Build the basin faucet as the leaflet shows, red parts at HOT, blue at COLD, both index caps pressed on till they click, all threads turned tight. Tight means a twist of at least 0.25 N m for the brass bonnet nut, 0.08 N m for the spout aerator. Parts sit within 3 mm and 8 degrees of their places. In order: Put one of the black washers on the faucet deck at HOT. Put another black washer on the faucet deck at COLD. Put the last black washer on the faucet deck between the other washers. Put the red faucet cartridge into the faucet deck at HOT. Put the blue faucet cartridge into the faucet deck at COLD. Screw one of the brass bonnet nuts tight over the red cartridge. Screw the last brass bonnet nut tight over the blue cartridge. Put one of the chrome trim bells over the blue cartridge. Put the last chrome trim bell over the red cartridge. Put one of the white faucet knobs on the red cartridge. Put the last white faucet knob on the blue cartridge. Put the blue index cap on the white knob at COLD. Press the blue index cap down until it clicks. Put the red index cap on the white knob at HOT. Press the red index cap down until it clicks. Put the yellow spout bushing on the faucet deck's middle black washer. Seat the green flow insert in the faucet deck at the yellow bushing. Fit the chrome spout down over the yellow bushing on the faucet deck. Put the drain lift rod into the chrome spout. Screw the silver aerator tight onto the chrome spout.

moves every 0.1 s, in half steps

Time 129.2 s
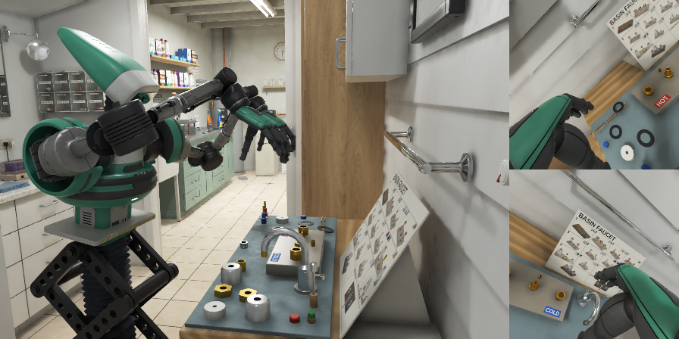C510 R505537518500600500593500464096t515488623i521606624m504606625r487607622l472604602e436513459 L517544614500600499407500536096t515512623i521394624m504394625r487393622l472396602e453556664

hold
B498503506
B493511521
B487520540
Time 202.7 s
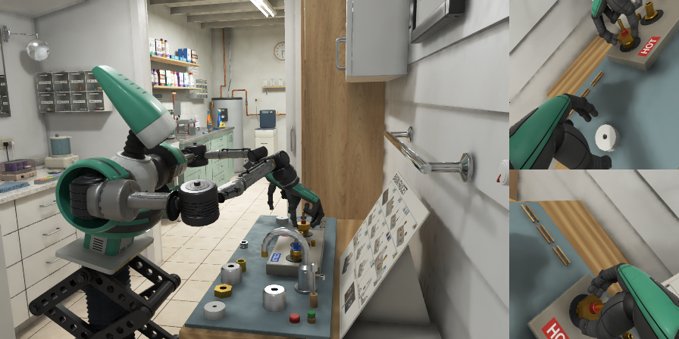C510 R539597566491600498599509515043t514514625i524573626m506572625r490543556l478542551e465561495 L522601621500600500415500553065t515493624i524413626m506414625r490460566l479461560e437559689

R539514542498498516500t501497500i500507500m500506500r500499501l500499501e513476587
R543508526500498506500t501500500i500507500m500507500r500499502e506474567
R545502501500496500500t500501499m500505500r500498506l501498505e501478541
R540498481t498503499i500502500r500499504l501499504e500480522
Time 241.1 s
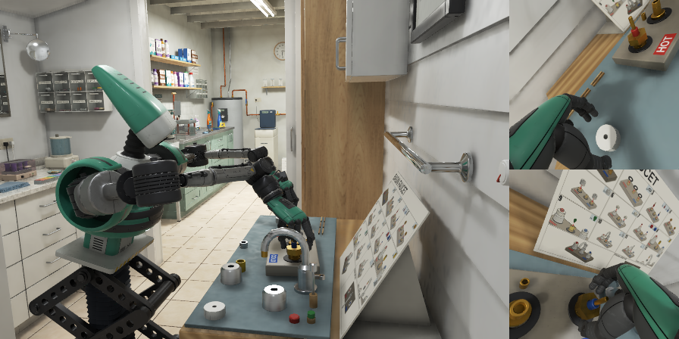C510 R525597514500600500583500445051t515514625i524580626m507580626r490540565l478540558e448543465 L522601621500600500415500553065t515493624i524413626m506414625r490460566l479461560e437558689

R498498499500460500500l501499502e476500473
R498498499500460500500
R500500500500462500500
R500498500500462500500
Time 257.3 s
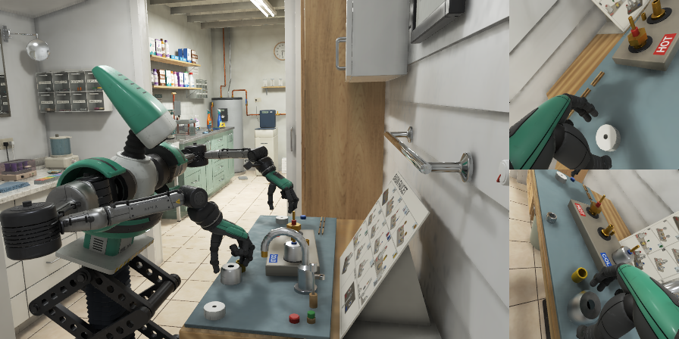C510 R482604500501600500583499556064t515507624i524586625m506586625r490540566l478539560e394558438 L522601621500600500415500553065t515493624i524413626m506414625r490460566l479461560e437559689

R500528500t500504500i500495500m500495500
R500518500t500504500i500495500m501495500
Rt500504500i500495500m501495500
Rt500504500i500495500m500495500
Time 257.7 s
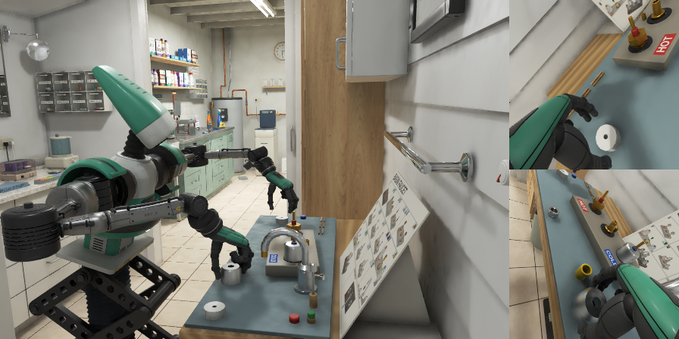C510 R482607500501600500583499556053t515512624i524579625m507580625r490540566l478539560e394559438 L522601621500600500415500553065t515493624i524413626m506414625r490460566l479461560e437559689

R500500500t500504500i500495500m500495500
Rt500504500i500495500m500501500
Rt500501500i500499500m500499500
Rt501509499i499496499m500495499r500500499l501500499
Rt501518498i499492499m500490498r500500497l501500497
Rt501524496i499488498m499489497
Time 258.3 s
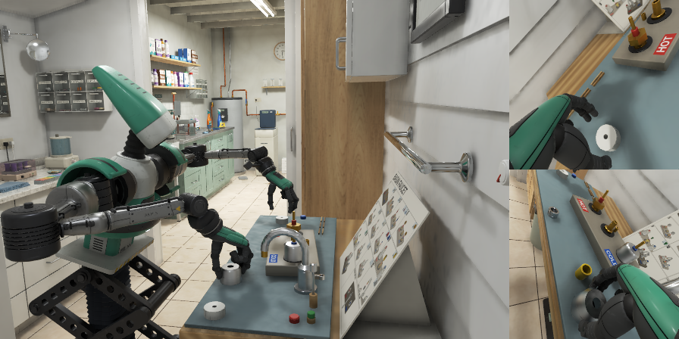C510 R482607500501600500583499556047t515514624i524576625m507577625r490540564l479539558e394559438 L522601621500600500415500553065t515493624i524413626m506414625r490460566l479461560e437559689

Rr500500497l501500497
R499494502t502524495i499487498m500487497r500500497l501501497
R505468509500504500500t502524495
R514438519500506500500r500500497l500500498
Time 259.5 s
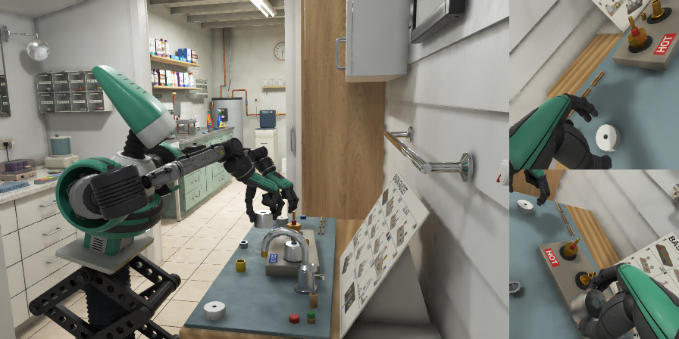C510 R506579532501600500591499541046t515515624i525576625m507577625r490542556l478541551e432544451 L522601621500600500415500553065t515493624i524413626m506414625r490460566l479461560e437559689

R567472596501512498500
R568476594501512498500
R569482596501512498500
R570490595499514497500e568478605
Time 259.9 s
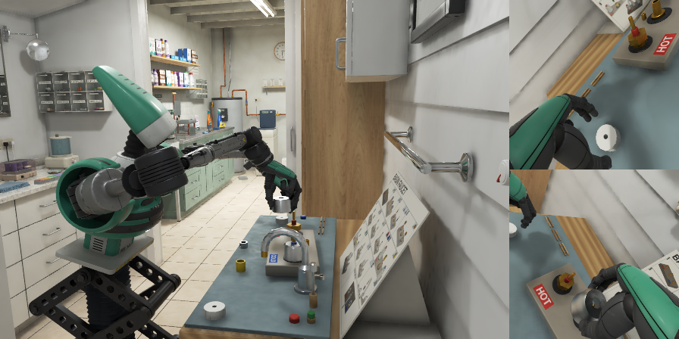C510 R520575551501600500594499533046t515515624i525576625m507577625r490542556l478542551e449537469 L522601621500600500415500553065t515493624i524413626m506414625r490460566l479461560e437559689

R567512591499514497500e557488605
R560532582501514498500
R538554552501510498500
R516560519501506498500
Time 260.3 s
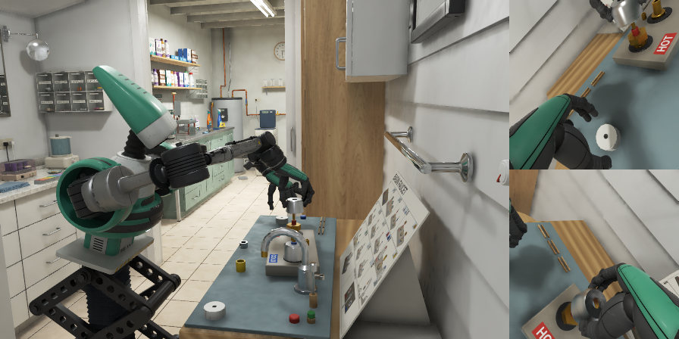C510 R530582565501600500597499525046t515515624i525576625m507577625r490542556l478542551e459537488 L523601622500600500415500553065t515493624i524413626m506414625r490460566l479461560e437559689

R503542497
hold
R499500497
hold
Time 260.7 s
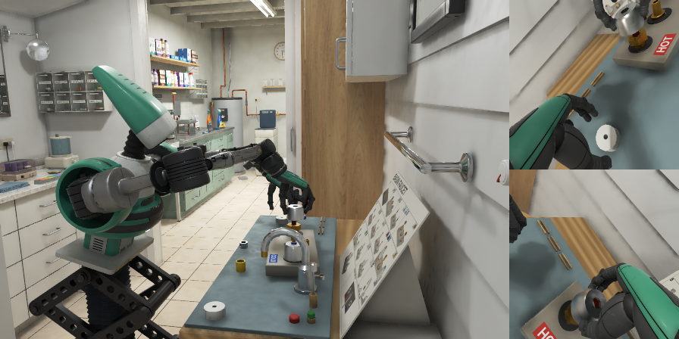C510 R530586565502600500597498524046t515515624i525576625m507577625r490542556l478542551e460540487 L522601621500600500415500553065t515493624i524413626m506414625r490460566l479461560e437559689

hold
hold
R494500500
R489502500502500501500t503524495r500501499
R489504500
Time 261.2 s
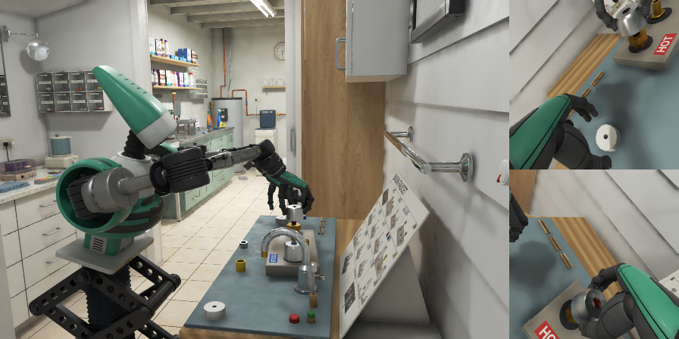C510 R530586565501600500597498524046t515515624i525576625m507577625r490543556l478542551e460540487 L522601621500600500415500553065t515493624i524413626m506414625r490460566l479461560e437559689

R496508500
R497514501
R500520500
R500524500e503504503
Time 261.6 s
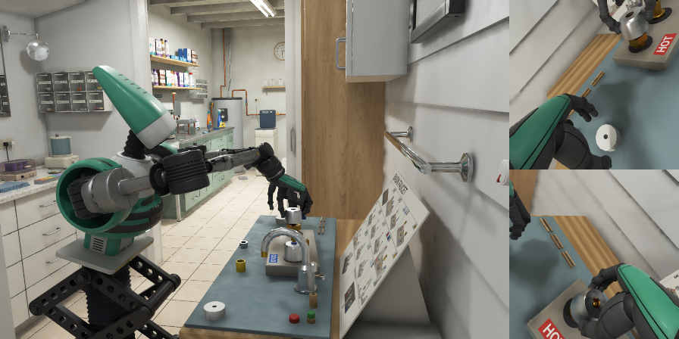C510 R529589565501600501597499524046t516515624i525576626m507577625r490543556l478542551e460541486 L522601621500600500415500553065t515493624i524413626m506414625r490460566l479461560e437559689

R500526500
R497524501
R498524499
R498520499
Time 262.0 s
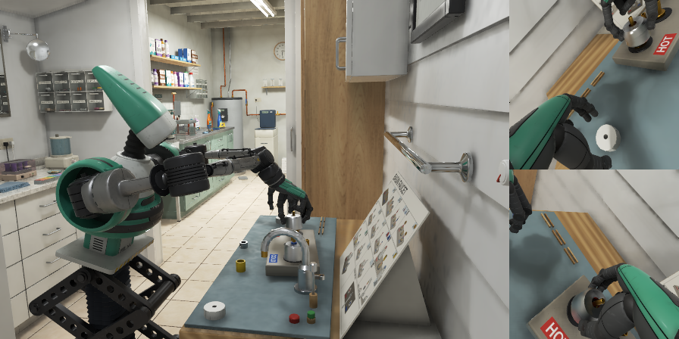C510 R529594565501600501597499524046t516515624i525576626m507577625r490543556l478542551e460543486 L522601621500600500415500553065t515493624i524413626m506414625r490460566l479461560e437559689

R499516502
R499510502
R497510501
hold
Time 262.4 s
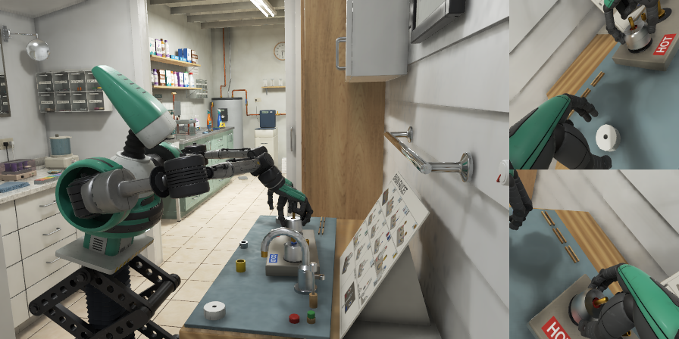C510 R529596565502600501597498524046t516515624i524575626m507576625r490543556l478542551e460544486 L522600621500600500415500553065t515493624i524413626m506414625r490460566l479461560e437559689

hold
R500494500
R498480499
R499466497
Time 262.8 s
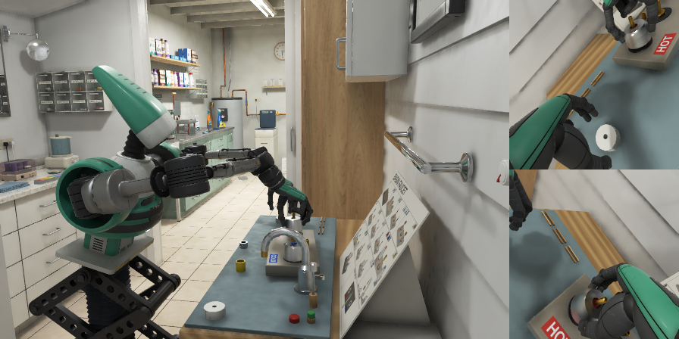C510 R529595565501600501597499524046t516515624i524575626m507576625r490543556l478542551e460543486 L522601621500600500415500553065t515493624i524413626m506414625r490460566l479461560e437559689

R499458497
R499460497e497482503
R499468497e496484500
R501482498e499488504
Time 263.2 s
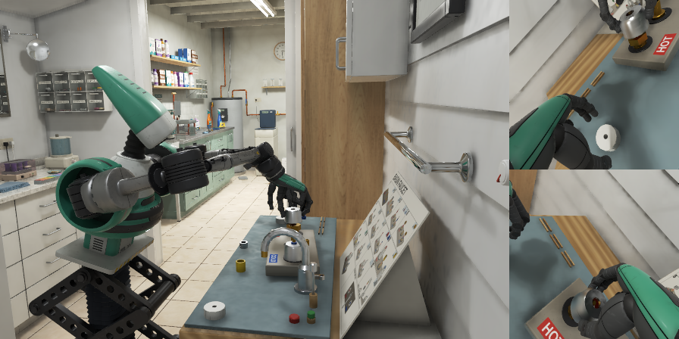C510 R529587564501600501597499524046t516515624i524575626m507576625r490543556l478542551e459540486 L522601621500600500415500553065t515493624i524413626m506414625r490460566l479461560e437559689

hold
hold
hold
hold
R499504502
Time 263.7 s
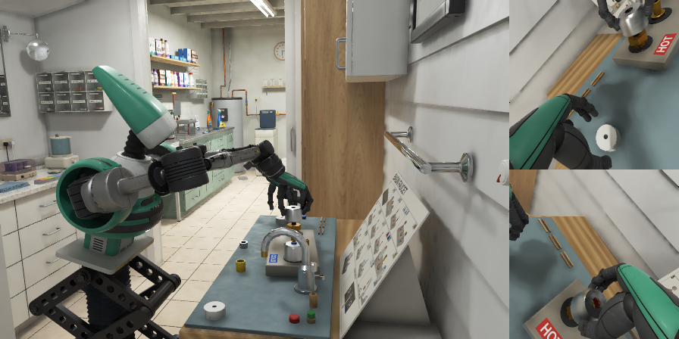C510 R529587564501600501597499524046t516515624i524575626m507576625r490543556l478542551e459539486 L522601621500600500415500553065t515493624i524413626m506414625r490460566l479461560e437559689

R500510504499500502500
R499518504
R499520502
R498524499t501524495
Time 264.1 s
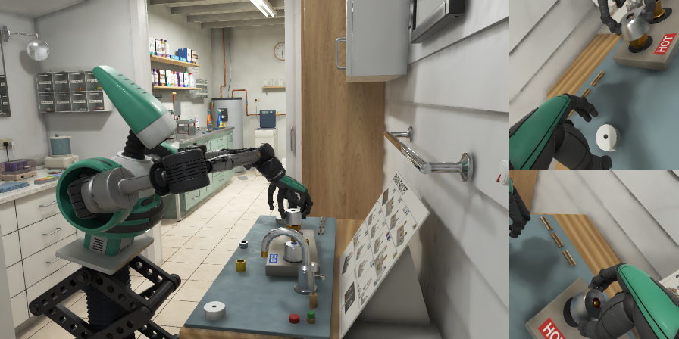C510 R529590565500600500597500524046t516515624i524575626m507576625r490543556l478542551e460541486 L522601621500600500415500553065t515493624i524413626m506414625r490460566l479461560e437559689

R500524500
R500526500
R500524500
R498520499
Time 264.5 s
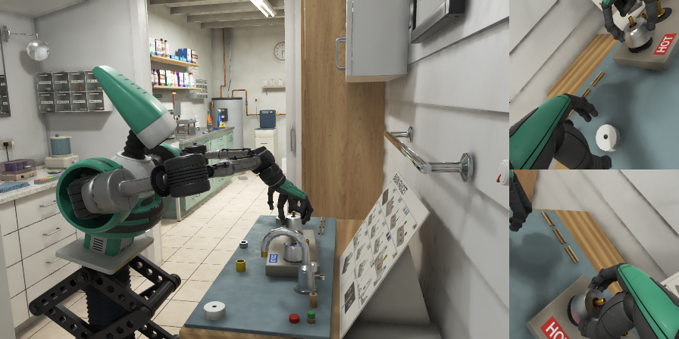C510 R529595565500600500597500524046t515515624i524575626m507576625r490543556l478542551e460543486 L522601621500600500415500553065t515493624i524413626m506414625r490460566l479461560e437559689

R498514499
R498510499
R499508502
hold
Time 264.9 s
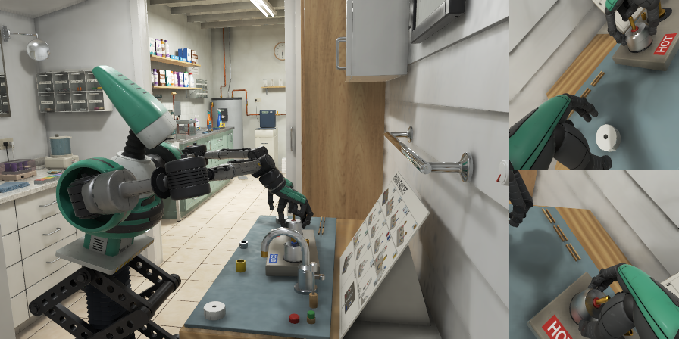C510 R529598565500600501597500524046t515515624i525575626m507577626r490543556l478542551e461544486 L522601621500600500415500553065t515493624i524413626m506414625r490460566l479461560e437559689

hold
R498498499
hold
hold
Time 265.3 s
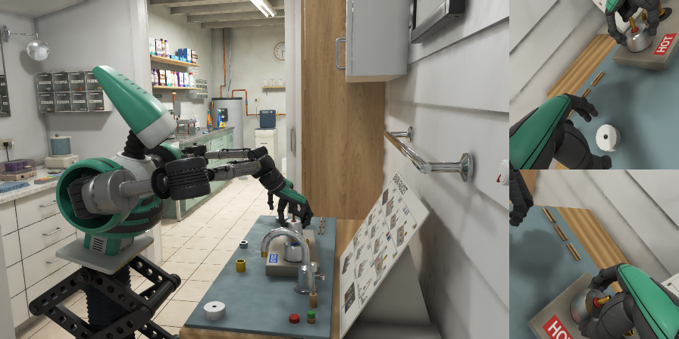C510 R529598565500600501597500524046t515515624i525575626m507577626r490543556l478542551e461545486 L522601621500600500415500553065t515493624i524413626m506414625r490460566l479461560e437559689

R500500500t501512499i499494499m500494499 L499514497499490497500t500495500i500504500m500505500
R500502500t499500500i500499500m500499500 L499530497499482497500
R498500499t500499500i500501500m500501500 L501540498499484497500i500504500m500505500
R498496499t500499500i500502500m500502500 L502538501499492497500t500496500i500504500m500505500
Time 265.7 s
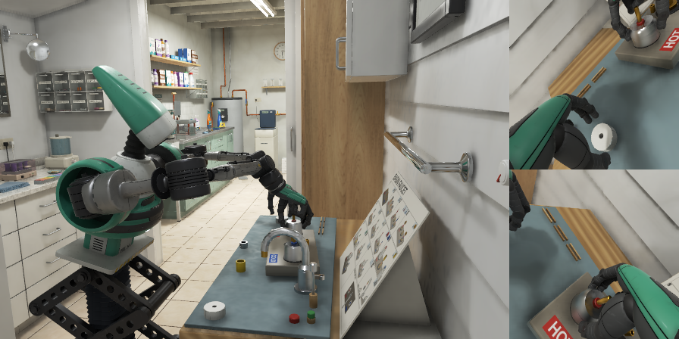C510 R529598565500600501597500524049t515513624i525577626m507578626r490543556l478542551e461545486 L523606621501600500411501545056t515489625i524417626m506418625r490460566l479461560e437559690

R498494499t501499500i500502500m500502500 L500528500t500496500i500505500m500505500
R500486500t500498500i500502500m500502500 L497518501t500496500i500505500m500505500
R500462500t500493500i500509500m500508500r500498504l500500502e496476505 Lt500496500i500505500m500505500
R496438499t500494500i499509500l500499503 L500502500t500496500i500505500m500505500
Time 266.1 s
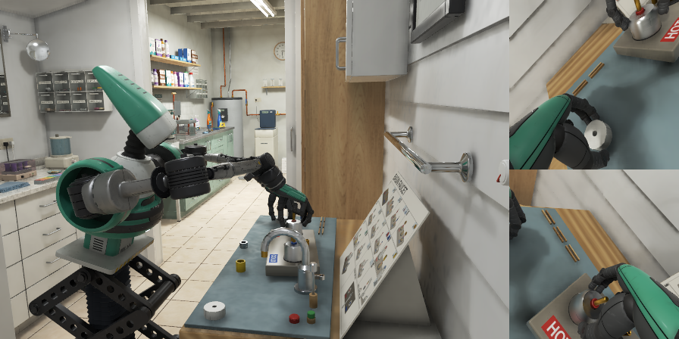C510 R529595565500600501597500524056t515510624i525581626m507582626r490542556l478542551e460543486 L523610621502600499410502544046t515484625i524422626m506424625r490460566l479461560e436559690

R481422482t500496500i499506500r500498507l501497504 Lt500496500i500506500m500505500
R464422462l501498505 Lt500501500i500506500m500502500
R446438440r500500504l500500503 Lt500501500i500506500m500500499
R435462427500500500500r500500502l500500503e452482421 Lt500493499i499503499m500503499l500500499
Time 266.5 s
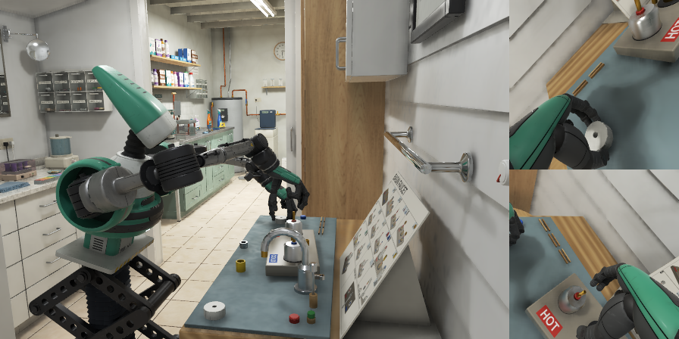C510 R523580558501600501597499524066t515506624i524587626m507587626r490541563l478539557e455537479 L523610621502600499410502544042t515485625i524428626m506427625r490460566l479461560e437559690

R428484415r500500502e440492414 Lt501484497i499504498m500506498r500500497l500500497
R427494413t500501500r500500502e435500416 L499494497l501500497
R428502411l501500501e428512415 L501474487t501487498r500500497
R433506409r500500501e422520420 L502448473i499506499m500507498r500500497l501499498
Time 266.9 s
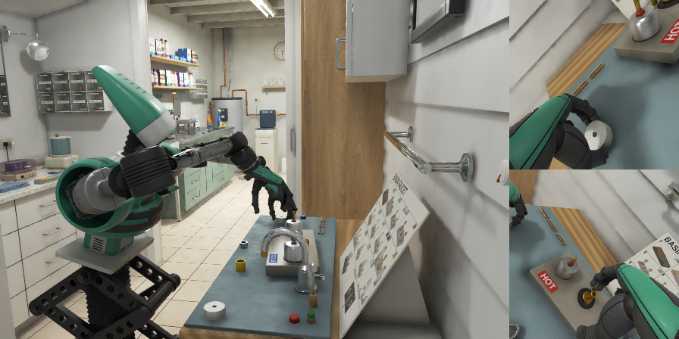C510 R508578541501600501597498524065t515507624i524587626m507587626r490541565l478539559e442537461 L523608620502600499410502544039t515482624i524427625m506427625r490460563l479461557e437559689

R436510406e414524423 L506434447l501499498
R437516404e408532429 L509434424r500500497l500500498
R440518403e402534437 L512434410r500500497l500500498
R442524402e395540445 L511442408
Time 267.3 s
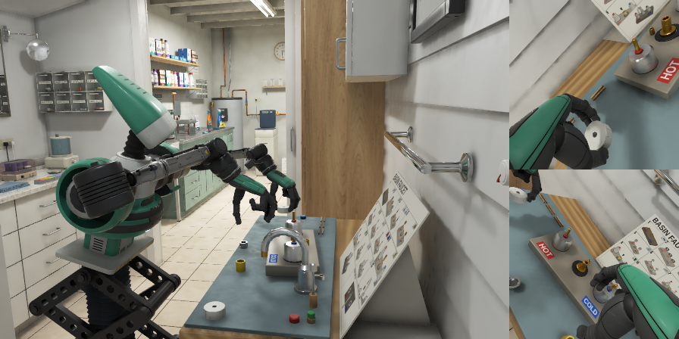C510 R496581522502600501597498524065t515507624i524587626m507587626r490541566l479539559e423543446 L524596607502600500410502544039t515482624i524428625m506427625r490460560l479460554e449563684

R449522402 L511442403r500499497l500499498
R451526401 L510452400499500502500
R456526399 L512454399e585496426
R459528398 L512456399r499499499l500499499
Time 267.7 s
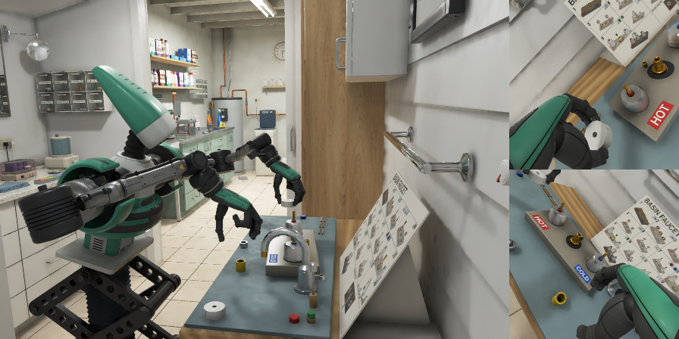C510 R486586503502600501597498524065t515507624i524587626m507587626r490541566l479539559e401552438 L526585587501600499410501544039t515482624i524428625m506427625r490459557l479459552e467564671

R463530397 L511462397
R466530396 L512470399
R471532396 L509492418r500499499l500500499
R477532396 L507508440
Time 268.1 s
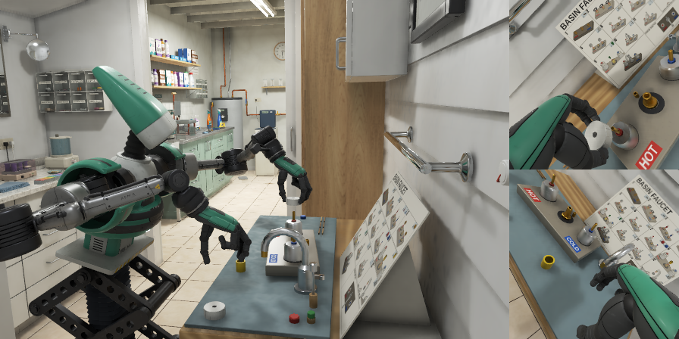C510 R479592482502600501597498524065t515507624i524587626m507587626r490541566l479539559e380560439 L529579567501600500410501544039t515482624i524428625m506427625r490458556l478458551e480562655

R481534396 L503512471t501487498
R486532400 Lt501488498r500499500
R488528416e470514510
R493522437e484512507 Le499496504
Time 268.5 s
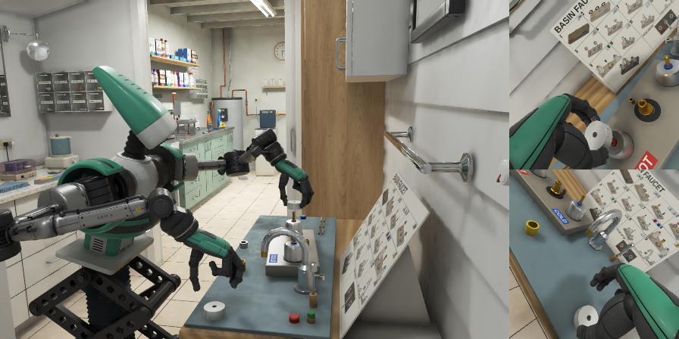C510 R476599462502600501597498524065t515507624i524587626m507587626r490541566l479539559e370563441 L529581564502600500410502544039t515482624i524428625m506428625r490457556l478458551e482563652

R499512465 L500500500
R501502486
R498502499
hold
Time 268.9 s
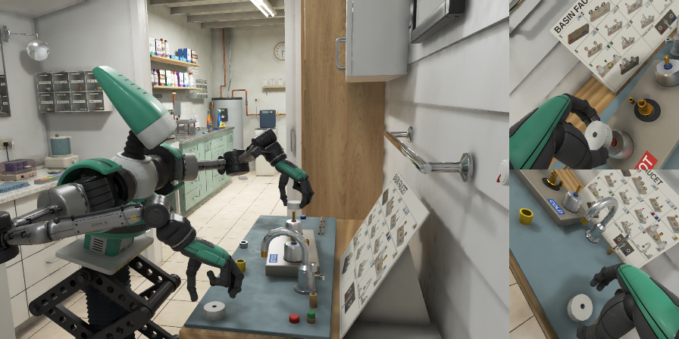C510 R476601457502600500597498524065t515507624i524587626m507587626r490541566l479539559e370564442 L529581564502600500410502544039t515482624i524428625m506428625r490457556l478458551e481562652

hold
hold
L496504499503500497500
L493510497507500494500
L493512497
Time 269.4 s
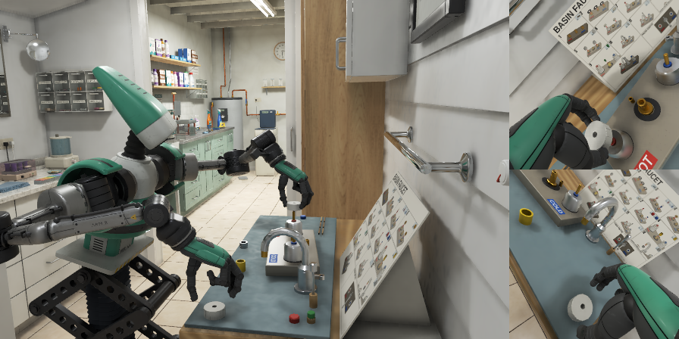C510 R476601457502600500597498524065t515507624i524587626m507587626r490541566l479539559e370564442 L529582563504600502410503544039t515482624i524428625m506428625r490457556l478458551e482562652

L496510500
L499512502
L502514501
L500520500
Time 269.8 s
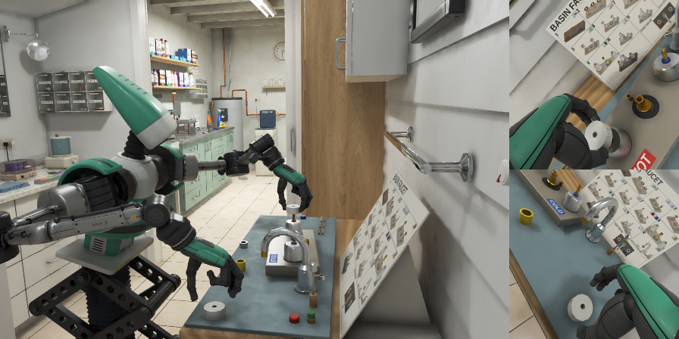C510 R476601457502600500597498524065t515507624i524587626m507587626r490541566l479539559e370564442 L528584563504600502410503544039t515482624i524428625m506428625r490457556l478458551e481563652

L500524500
L498524499
L500518500
L499512502
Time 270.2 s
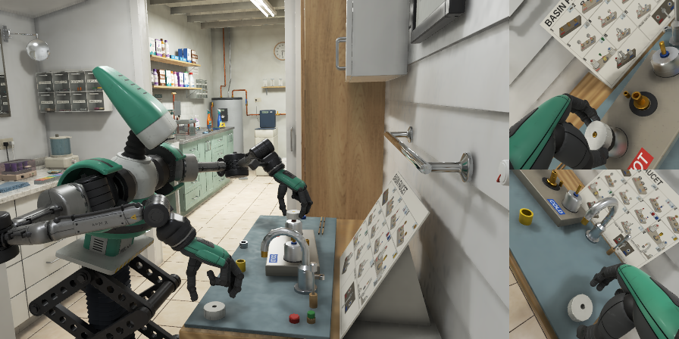C510 R476601457502600500597498524065t515507624i524587626m507587626r490541566l479539559e370564442 L528589563504600502410503544039t515482624i523428625m506428625r490457556l478458551e481565653

L499508502
hold
hold
hold
